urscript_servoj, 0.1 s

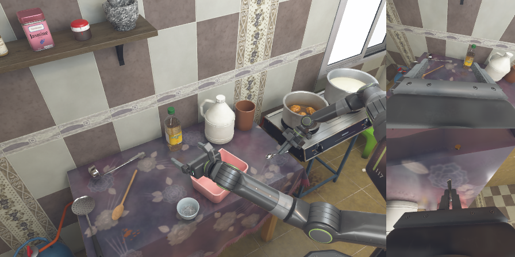R joints -41 57 90 116 -24 102, 256 -540 48, 61 21 -76, -33 94 -1, 6. L joints 69 -17 41 42 -40 -40, 751 -227 419, 55 -79 -28, -82 -58 0, 110. Torso joints 801. Camera 755 477 1165, -3 -75 -67, -100 7 -3
servoj([-0.7126, 1.0025, 1.5676, 2.0326, -0.4230, 1.7863]) # right
rq_move(241) # right
servoj([1.2098, -0.2906, 0.7104, 0.7287, -0.7051, -0.6956]) # left
rq_move(0) # left
set_torso([0.801])

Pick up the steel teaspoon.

servoj([-0.6807, 1.0763, 1.6243, 2.0545, -0.4457, 1.8062]) # right
rq_move(243) # right
servoj([1.2118, -0.2895, 0.7049, 0.7329, -0.7029, -0.6985]) # left
